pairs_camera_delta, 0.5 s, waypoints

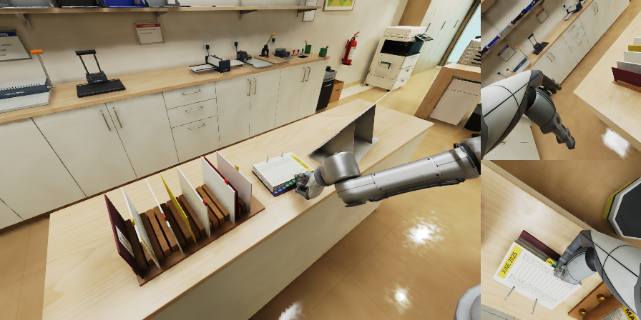R 218 73 765, -45 -21 87, 18 93 32, 0, tips 17 43 133, 18 59 134, 7 47 78, -11 43 69. L -574 67 253, 0 79 61, 25 60 -76, 104, tips 9 10 133, 25 -112 135, 6 -113 135, -11 -113 131. Base. Head -14 38. Camera 587, 0 -79 -62

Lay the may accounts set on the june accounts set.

R: position x=-49 y=-54 z=-54 rotation rx=-15.0 ry=+9.9 rz=+12.2 thumb thumb_x=+0 thumb_y=-3 thumb_z=+1 index index_x=-1 index_y=+3 index_z=+1 middle middle_x=-1 middle_y=+0 middle_z=+2 ring ring_x=+0 ring_y=+0 ring_z=+2 | L: position x=+0 y=+0 z=+0 | base forward=+0 left=+0 turn_left=+0.0
